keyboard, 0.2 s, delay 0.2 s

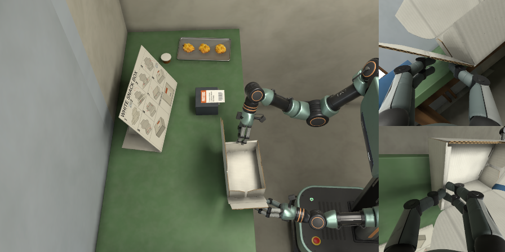R 139 1502 916, -24 86 -45, 14 -43 -89, 0, tips 0 -1 141, 12 15 149, -12 8 147. L 203 1557 631, -95 -3 30, 21 63 75, 25, tips 0 22 146, 12 -20 146, -12 -21 147. Base. Camera 2368, -5 83 55, 100 6 0

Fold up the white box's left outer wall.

L> a2 r7 w2 k5 e1 j2
